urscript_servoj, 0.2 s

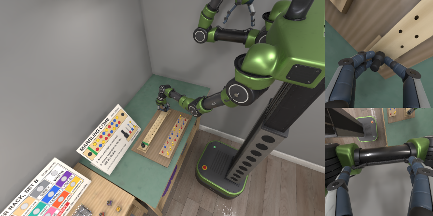R joints 0 79 130 0 112 0, 261 -220 1525, 0 0 -100, 100 0 0, 126, tips 0 -75 146, 12 74 147, -12 74 147. L joints -18 30 54 -26 -73 -110, 625 67 853, -15 -16 -98, 66 71 -22, 18, tips 0 19 144, 12 -17 146, -12 -16 146. Torso joints 726. Base. Camera 77 759 1898, 42 -50 -76, -83 -55 -9
servoj([-0.0063, 1.3703, 2.2677, -0.0037, 1.9480, 0.0041]) # right
rq_move(0) # right
set_thumb([0.000, -0.075, 0.146]) # right
set_index([0.012, 0.074, 0.147]) # right
set_middle([-0.012, 0.074, 0.147]) # right
servoj([-0.3087, 0.5188, 0.9488, -0.4500, -1.2816, -1.9237]) # left
rq_move(218) # left
set_thumb([0.000, 0.019, 0.144]) # left
set_index([0.012, -0.017, 0.146]) # left
set_middle([-0.012, -0.016, 0.146]) # left
set_torso([0.726])
set_base([0.000, 0.000, 0.0000])

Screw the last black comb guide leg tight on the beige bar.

servoj([-0.0057, 1.3709, 2.2684, -0.0033, 1.9472, 0.0038]) # right
servoj([-0.2954, 0.4728, 1.0195, -0.2426, -1.0531, -2.6063]) # left
rq_move(247) # left
set_thumb([0.000, 0.007, 0.141]) # left
set_index([0.012, -0.007, 0.143]) # left
set_middle([-0.012, -0.007, 0.143]) # left
set_base([0.000, 0.000, 0.0004])
